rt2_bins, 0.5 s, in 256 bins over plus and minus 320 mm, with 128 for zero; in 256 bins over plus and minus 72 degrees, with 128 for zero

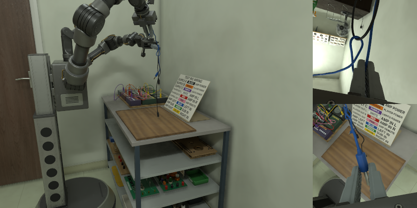R 453 -362 554, 43 48 -76, 74 -67 0, 14. L 591 -140 479, 26 -93 -25, 96 26 1, 3. Base. Camera 39 -1516 501, 35 90 -26, 93 -36 0

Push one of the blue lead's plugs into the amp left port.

0 128 127 128 128 128 128 255 128 128 129 128 128 128 255 128 128 128
